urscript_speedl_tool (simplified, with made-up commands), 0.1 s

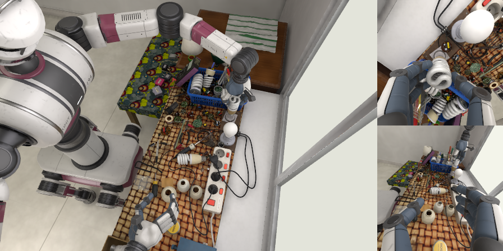R -105 735 135, 33 34 88, 93 -28 -24, 66, tips 0 -42 145, 23 41 147, 0 41 147, -23 41 147. L 175 792 556, 0 100 0, -90 0 -43, 43, tips 0 29 145, 23 -24 145, 0 -32 146, -23 -23 145. Camera 947, -2 88 48, 100 2 0

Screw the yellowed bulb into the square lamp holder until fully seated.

right: speedl(in_tool([0.000, 0.000, 0.000, 0.00, 0.00, 0.00]), a=5)
right: rq_move(121)
right: set_thumb([0.000, 0.000, 0.000])
right: set_index([0.000, 0.000, 0.000])
right: set_middle([0.000, 0.000, 0.000])
right: set_ring([0.000, 0.000, 0.000])
left: speedl(in_tool([0.000, 0.000, 0.000, 0.00, -0.01, 1.96]), a=5)
left: rq_move(198)
left: set_thumb([0.000, 0.000, 0.000])
left: set_index([0.000, 0.000, 0.000])
left: set_middle([0.000, 0.000, 0.000])
left: set_ring([0.000, 0.000, 0.000])
